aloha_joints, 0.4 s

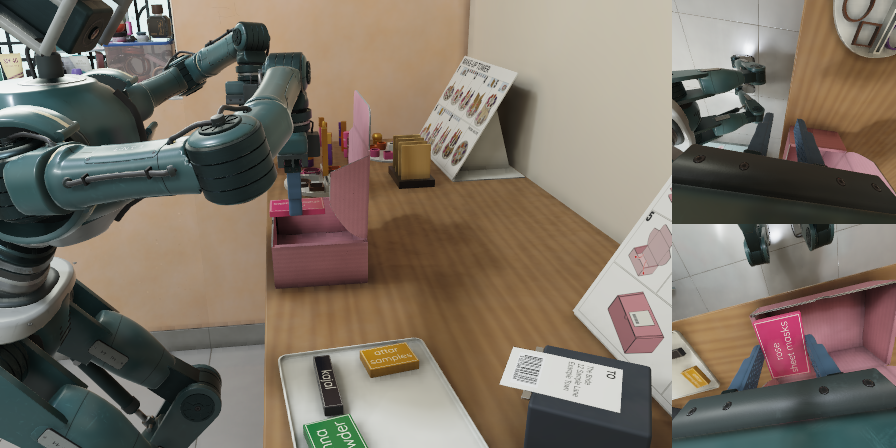R joints 99 27 -81 106 -79 101 -100, 403 -70 935, 1 -1 -100, 1 100 -1, 57. L joints 106 71 -80 124 115 -100 -38, 333 257 969, -2 -17 -99, 100 -9 0, 30. Torso joints 265. Base. Camera 386 -1012 1259, 8 93 -36, 99 -10 -3
[1.845, 1.247, -1.390, 2.160, 2.015, -1.749, -0.663, 0.27, 1.723, 0.478, -1.416, 1.845, -1.387, 1.757, -1.741, 0.52, 0.265, 0.000, 0.000, 0.000]

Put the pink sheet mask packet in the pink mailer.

[1.845, 1.247, -1.389, 2.160, 2.015, -1.748, -0.663, 0.27, 1.707, 0.171, -1.455, 1.540, -1.452, 1.717, -1.750, 0.48, 0.265, 0.000, 0.000, 0.000]
